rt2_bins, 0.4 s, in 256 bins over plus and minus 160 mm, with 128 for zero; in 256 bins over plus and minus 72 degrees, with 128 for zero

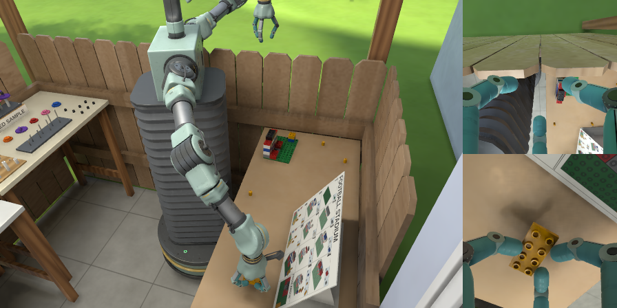R 271 -705 32, 0 0 -100, -26 -96 0, 32, tips 0 -30 134, 17 12 132, -18 12 132. L 381 268 477, -1 0 -100, 99 17 -1, 60, tips 0 38 146, 33 -19 147, -33 -19 147. Base. Camera 247 -1236 1014, -3 77 -64, 100 -1 -5

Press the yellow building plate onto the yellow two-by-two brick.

0 155 211 136 128 128 126 223 128 128 128 129 128 128 127 127 129 128 128 128 128 128 128 148 128 128 128 128 128 128 128 128 128 128 128 128
